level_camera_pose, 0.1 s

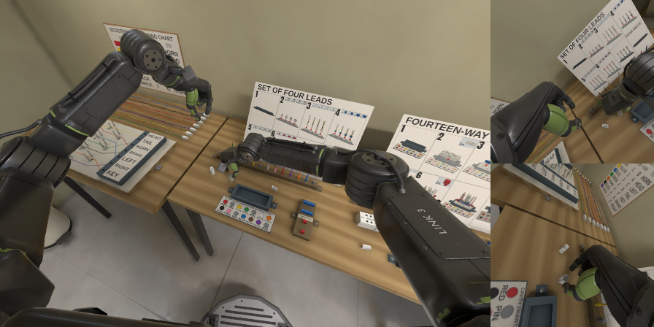R -55 581 463, 1 100 -1, -66 1 75, 15, tips 15 26 124, 15 68 126, 6 43 75, -10 40 66, -21 40 59. L -126 343 495, 1 100 0, -58 0 -82, 13, tips 15 -27 125, 15 -66 125, 7 -44 74, -10 -40 66, -21 -39 60. Base. Head 6 49. Camera 1426, 0 75 66, 100 0 0
R486645366501600499434501575015t500500500i500500500m500500500r500500500l500500500 L468586374501600500442500418013t500500500i500500500m500500500r500500500l500500500 B500500500 E500500

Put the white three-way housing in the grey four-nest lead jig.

R487648366500600500433500574015i500500499r500501499 L468586374500600500442500418012t500500499i499499500
